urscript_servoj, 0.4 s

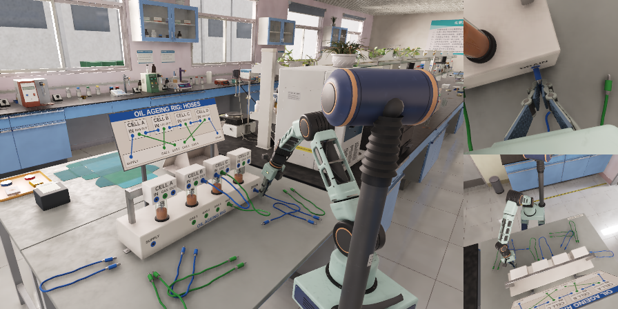R joints 2 36 -14 92 32 39 -55, 649 -75 47, 34 13 -93, 35 -94 0, 6. Torso joints 272. Base. Camera -441 663 727, 83 -43 -34, -45 -89 2
servoj([0.0295, 0.6297, -0.2505, 1.6001, 0.5660, 0.6833, -0.9672])
rq_move(243)
set_torso([0.272])
set_base([0.000, 0.000, 0.0000])

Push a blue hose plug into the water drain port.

servoj([0.0328, 0.6701, -0.2313, 1.5220, 0.5848, 0.6935, -0.9515])
rq_move(255)
set_base([-0.001, 0.000, -0.0008])
